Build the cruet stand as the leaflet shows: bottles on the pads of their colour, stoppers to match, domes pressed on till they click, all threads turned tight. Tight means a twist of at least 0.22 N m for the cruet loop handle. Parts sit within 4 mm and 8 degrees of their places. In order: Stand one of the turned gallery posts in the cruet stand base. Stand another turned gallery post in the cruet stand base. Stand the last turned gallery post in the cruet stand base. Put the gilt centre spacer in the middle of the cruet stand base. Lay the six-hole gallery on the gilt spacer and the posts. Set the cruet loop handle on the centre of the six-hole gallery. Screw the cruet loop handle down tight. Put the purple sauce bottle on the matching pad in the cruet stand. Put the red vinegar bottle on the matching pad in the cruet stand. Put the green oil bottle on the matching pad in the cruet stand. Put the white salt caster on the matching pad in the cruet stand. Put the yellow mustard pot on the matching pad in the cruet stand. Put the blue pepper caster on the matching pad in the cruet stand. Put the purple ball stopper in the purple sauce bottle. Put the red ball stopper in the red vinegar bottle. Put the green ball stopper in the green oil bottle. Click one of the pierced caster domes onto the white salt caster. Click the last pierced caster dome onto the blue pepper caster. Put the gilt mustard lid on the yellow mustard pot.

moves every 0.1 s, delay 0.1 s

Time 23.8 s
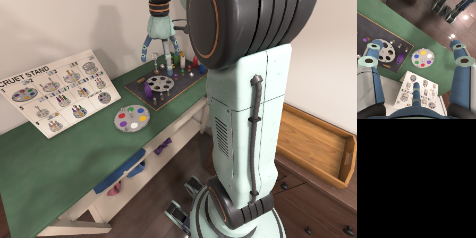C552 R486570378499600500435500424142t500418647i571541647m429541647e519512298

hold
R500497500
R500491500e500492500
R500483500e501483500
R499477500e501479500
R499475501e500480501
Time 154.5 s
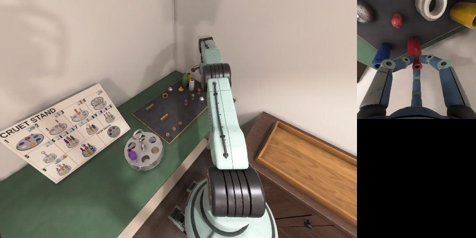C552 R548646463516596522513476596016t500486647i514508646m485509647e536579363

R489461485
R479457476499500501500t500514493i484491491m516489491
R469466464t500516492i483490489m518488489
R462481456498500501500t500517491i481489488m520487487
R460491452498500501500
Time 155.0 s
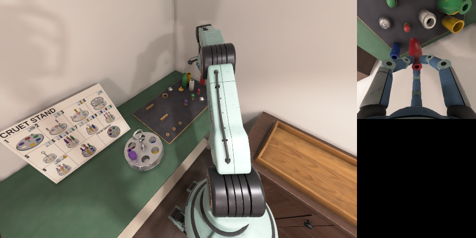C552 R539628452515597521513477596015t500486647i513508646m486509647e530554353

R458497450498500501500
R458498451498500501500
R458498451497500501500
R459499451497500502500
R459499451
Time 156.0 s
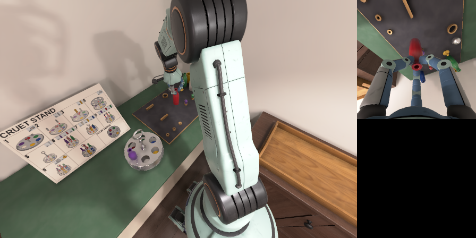C552 R494625397512598517513482597014t500486647i513507646m486509646e512521316

R457498451
R458499452497500501500
R458499451497500501500
R457499451
R458498452498500502500
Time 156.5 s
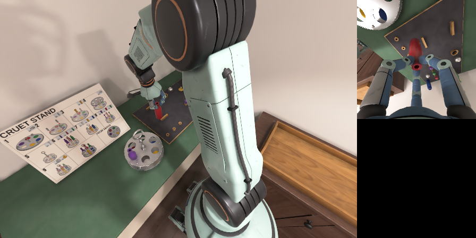C552 R471624370510598514513485598014t500486647i513507646m486509646e508515303

R458499452
R458500452498500502500
R461502455
R465506460498500501500
R474511471498500501500
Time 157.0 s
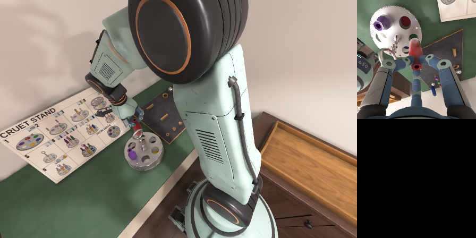C552 R449624343508599512514487598014t500486647i513507646m486509646e504514295

R485514485498500501500
R492510493
R497505497t500518490i482488488m519487488
hold
R500500500
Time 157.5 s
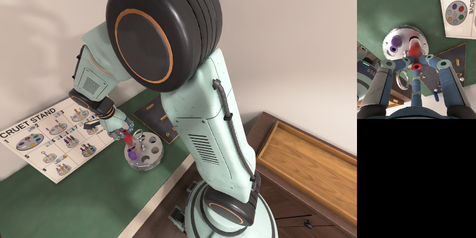C552 R441629334507599510514489598014t500486647i513507646m486508646e499516295

hold
hold
R498508499501500498500
R497516499501500495500
R497515499
R499510500
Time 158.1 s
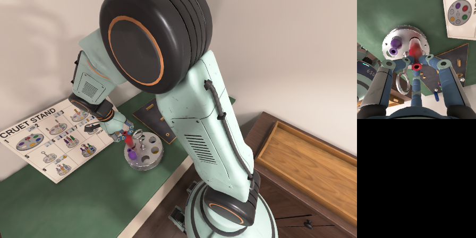C552 R440633334511599511513488598014t500486647i513507646m486508646e495519296

R501511499
R500515500
R499519500
R500521500
R500516500
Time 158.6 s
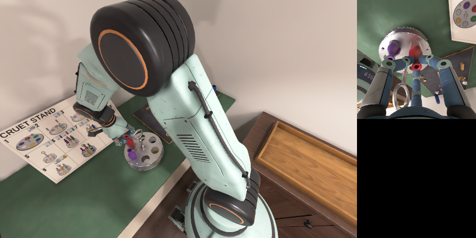C552 R440641333512599511513488598014t500486647i513507646m486508646e491522298

R500511500
R500505500
Ri483487488
hold
hold
R500502499t500509496i491493495m510493495
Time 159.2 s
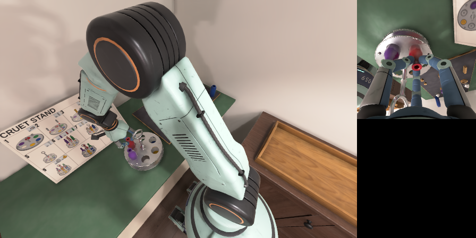C552 R440646333512599511513487598014t500486647i513507646m485509647e488524299

Rt500501500i499500500m501500500
R500502500t500498500i502501500m498501500
Rt500496500i504502500m497502500
Rt500488500i509505500m492504500
Rt500482499i514508500m486508499
Rt500487499i511506500m490506499
Rt500494500m495503500
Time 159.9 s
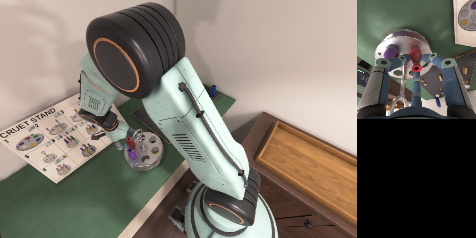C552 R440647333512599511513488598036t500474647i522512646m477514647e488524300

hold
hold
hold
hold
R499494499
R498484498
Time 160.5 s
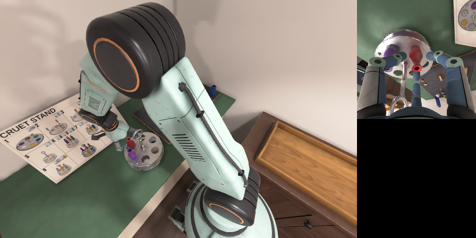C552 R440646333512599511513488598049t500468647i528516646m472517647e488524300

R500476502501499499500
R504473509501497499500
R512477524501495499500
R523485542502492499500
R529492554502489498500
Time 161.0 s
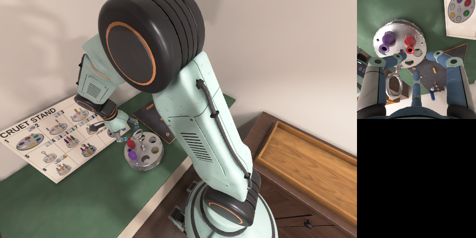C552 R444634341512598513507486599049t500468647i528516646m472517647e494520298

R531497557502489498500
R532500558502489498500
R532501558503489498500
R531501557503489498500
R532501559503489497500
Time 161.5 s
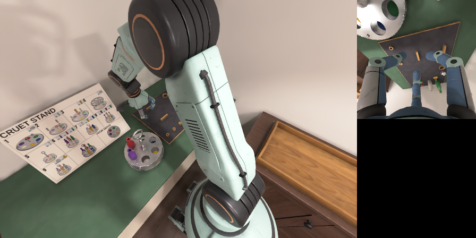C552 R460633372511597519486482597049t500468647i528516646m472517647e500520307

R532501560503489497500
R532501559503489497500
R532501559503489497500
R532501559503489497500
R531501558504489497500
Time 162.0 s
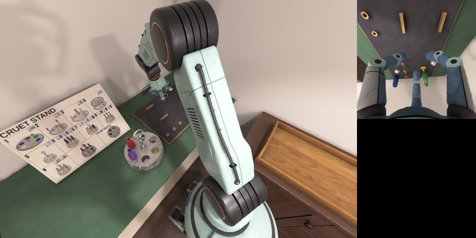C552 R477633405511596525465480591049t500468647i528516646m472517647e503527321

R531501558504489497500
R532501559503489497500
R531502558503489497500
R531502558503489496500
R530502558504490496500
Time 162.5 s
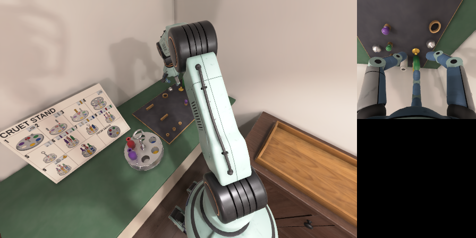C552 R495633437511594532445479581049t500468647i528516646m472517647e509540338

R529504555504490497500
R528507553503490497500
R522511542503492497500
R514515529503494497500
R507513517
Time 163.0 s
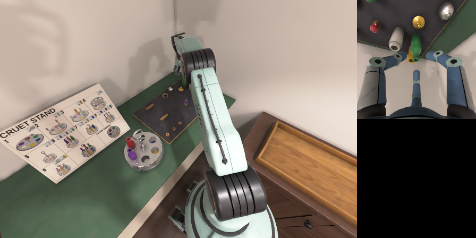C552 R508637464510592538431479570049t500468647i528516646m472517647e516563355

R503508508
R501504503501499500500
hold
hold
R501507504t500506500i496498501m504497500
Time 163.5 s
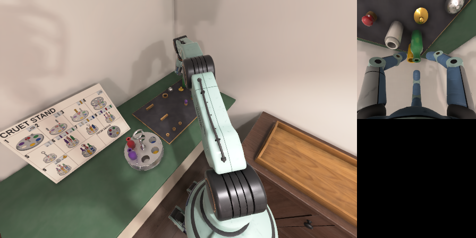C552 R510640467510591539429479568049t500468647i528516646m472517647e518570358

R502514509
R502518510t500506500i496498500m505497500
R502516508t500506500i495497500m505497500
R501509504t500506500i495497500m505497500
R500503501t500506500i495498500m505497500
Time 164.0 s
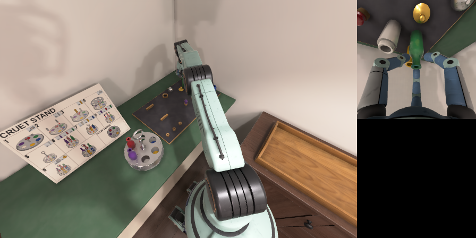C552 R511647471511591539429479568034t500476647i523513647m478513647e519580361

Rt500506500i495497500m505497500
Rt500506500i495497500m505497500
Rt500506500i495497500m505497500
Rt500503500i495497500m505497500
Rt500504498i495497498m504498498
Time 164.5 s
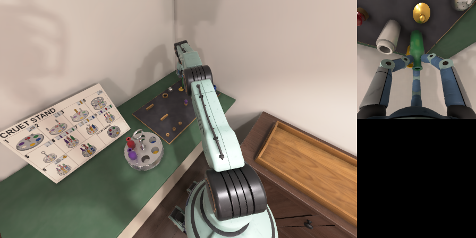C552 R511647471510591539429479568020t500484648i517510648m484509647e519581361

Rt500510495i487493493m512493493
Rt500516491i480489487m519490488
R500498500t500516491i478488486m520489487
R500488499500501499500i479487487m518490489
R497475495500502500500m516491491
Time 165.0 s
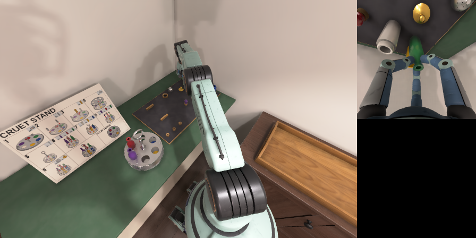C552 R511646471511591539429479568014t500487646i516509647m488507645e519580361

R489470479499505500500i479488487
R481469463498508500500m515491491
R476477452498509501500
R473486445498510501500
R472492443497510500500
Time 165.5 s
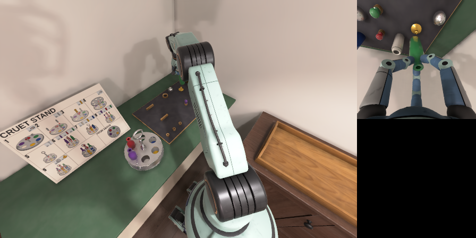C552 R503633454514592536439480576014t500487646i516509647m488507645e513556351

R471494443497510500500
R472495443497510501500
R472495443497510501500
R472495443497510501500i479487486m515492491
R472496444498510501500
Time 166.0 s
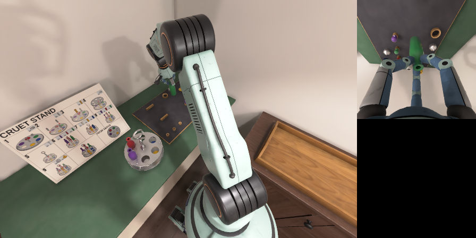C552 R487630422519594530454482587014t500487646i516509647m488507645e506535333

R472496444498510501500
R471495443497510502500
R471495444497510502500
R471496443498510501500
R471496443498510501500
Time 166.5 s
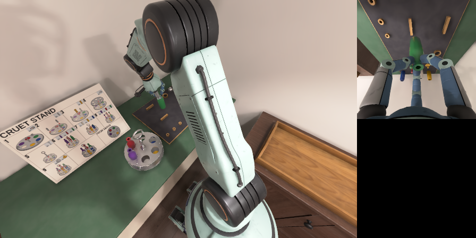C552 R472627390521595523471483594014t500487646i516508647m488507645e502524316

R471495443497510502500
R471496443497511502500
R472497445498510501500
R473499447498509502500t501514492i478487485m514492492
R476503452498509502500
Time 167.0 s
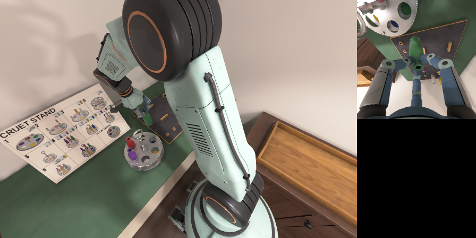C552 R458625359523596517489485598014t500487646i516508647m488507645e500519303

R481508464498508501500
R488513480499505501500
R494511491t501514493i478488486
R498505496499501501500
R499501498
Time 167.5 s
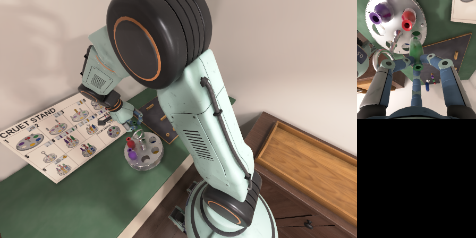C552 R451630345522597513499486599014t500487646i516508646m488507645e496519299

hold
Rt501514492i478487485
Rt501514492
R500500500t501514493m514492493
Rt501514493
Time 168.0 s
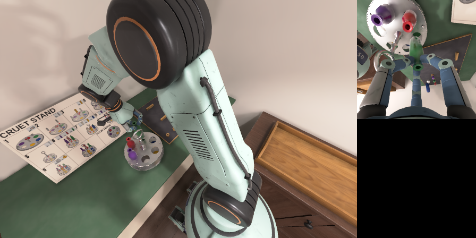C552 R451630345522597513500487599014t500487646i516508646m488507645e496519299

R500500500t501514492
R501503500501502501500t501514492
R501506499502505503500t502514492
R501507499503506504500t502514493
R501507500503505504500t502514493
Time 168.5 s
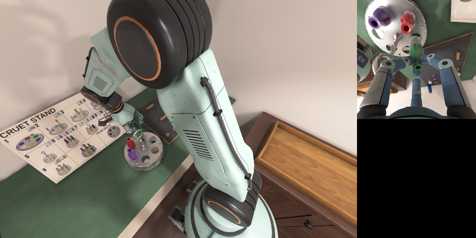C552 R451632345520597514505485599014t500487646i516508646m488507645e496519299

R501507500502503503500t502514493
R500507500t502514492i477487484m513492492
R500511500t502514492
R500515500t502514493i477487485
R500519500t502514493i478487486m513493493
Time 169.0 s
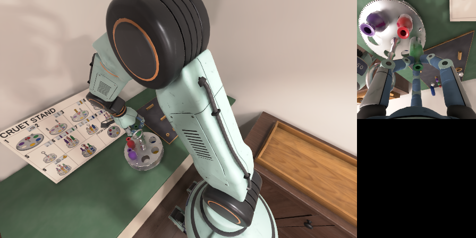C552 R451638345517597515510483598014t500487646i515508646m488507645e496519300

R500520500t502514492i478487485
R500517499t502515492
R500512500t502515492i477487484
R500506500t502514492
Rt502514492i478487485
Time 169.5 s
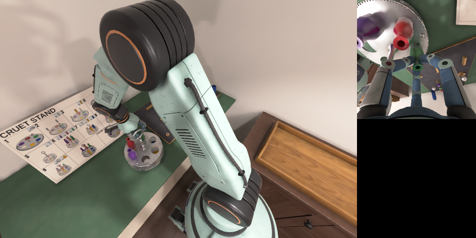C552 R451646345517597515509483598014t500487646i515508646m488507645e491523303

Rt502514492m512493493
Rt502514493
R500500500t502512494i482489488m510494495
Rt501504498i493496496m504498498
Rt500499500i501500500m499500500
Rt500497500i502501500m498501500
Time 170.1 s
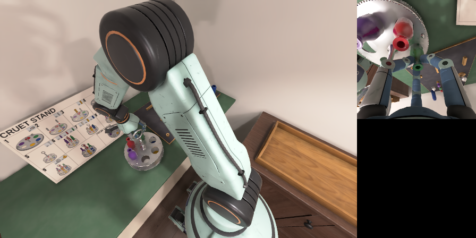C552 R451647345517597515509483598015t500486646i516508646m488507645e491523303

Rt500495500i504502500m496502500
Rt500483500i513508500m486509501
Rt500479501i516510500m481511501
Ri512508500
Rt500492500
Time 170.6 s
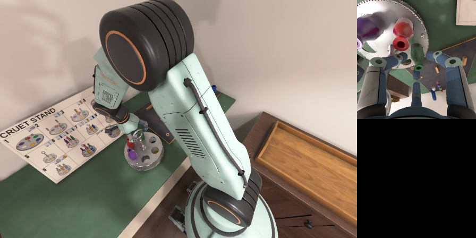C552 R451646345517597515509483598051t500466647i530517647m472516647e491523303

hold
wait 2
R500499500
R498491498
R497481497
R498478503500499500500
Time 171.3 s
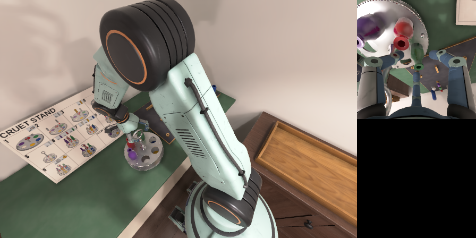C552 R451645344517597515509483598061t500462647i533519647m467519647e492522302

R500479512500498499500
R505487531499495499500
R509495550499493500500
R512500559499492500500
R513501562499491499500
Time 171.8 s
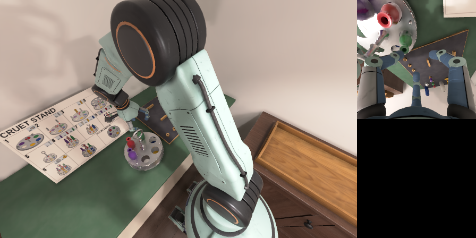C552 R452636357516597516502484599061t500462647i533519647m467519647e495522305

R513502561500491499500
R514502562500491500500
R517502562500490500500
R521503561500490500500
R525503557500491499500
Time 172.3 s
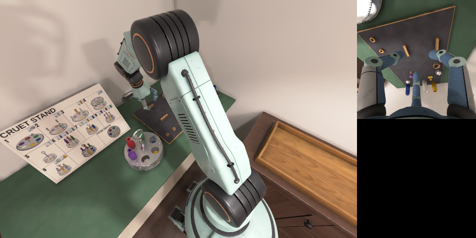C552 R459637391514598516485486598061t500462647i533519647m467519647e495531321

R529502555500491499500
R534502553500490500500
R538503550500490500500
R543503548500490499500
R545502543500491499500
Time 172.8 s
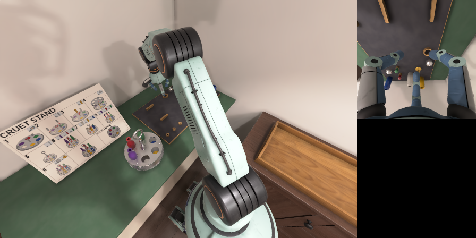C552 R476638422512598517467488594061t500462647i533519647m467519647e501544338

R547502540501491500500
R550502538501491500500
R552502536500492499500
R552503536500492499500
R548506534500491500500
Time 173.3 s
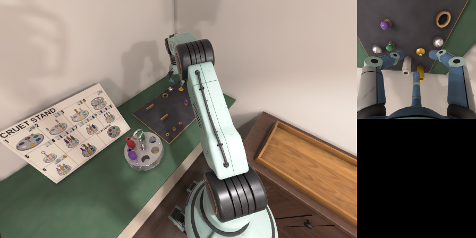C552 R503639444510598518451489587061t500462647i533519647m467519647e514556351

R544509531500492499500
R531513522501494499500
R518516514501496500500
R508511507501498500500
R503505503
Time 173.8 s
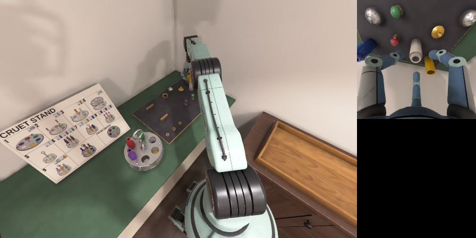C552 R522645458508598519440490580061t500462647i533519647m467519647e525574361

R500501501
hold
hold
R500509501t500505500i496498500m504498500
R501517503
